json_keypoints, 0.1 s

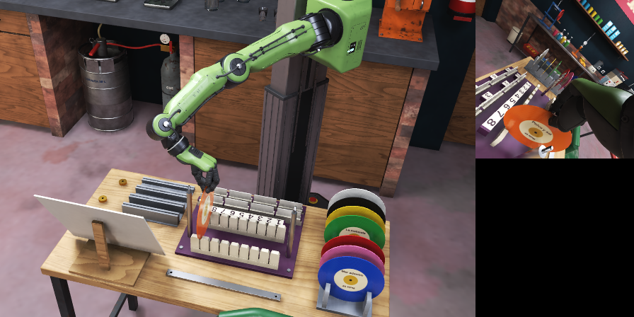R 219 -708 997, 20 -1 -98, 78 61 15, 0, tips 14 40 124, 23 52 126, 6 52 125, -10 43 56. Base. Camera 1116 -1383 1956, -60 53 -60, 64 77 4
{"arm": {"points": [196.0, -707.3, 1114.7, 211.7, -714.5, 995.5, 227.2, -702.3, 998.5], "thumb": [14.4, 40.1, 124.0], "index": [23.2, 52.1, 125.5], "middle": [6.3, 52.2, 124.8], "ring": [-10.0, 42.8, 55.6]}, "base": [0.0, 0.0, 0.000]}

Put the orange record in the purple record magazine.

{"arm": {"points": [195.0, -704.6, 1095.1, 211.1, -713.8, 976.2, 226.9, -701.8, 979.1], "thumb": [15.7, 55.3, 118.5], "index": [21.4, 43.9, 122.3], "middle": [5.3, 44.5, 121.6], "ring": [-9.9, 42.8, 55.6]}}
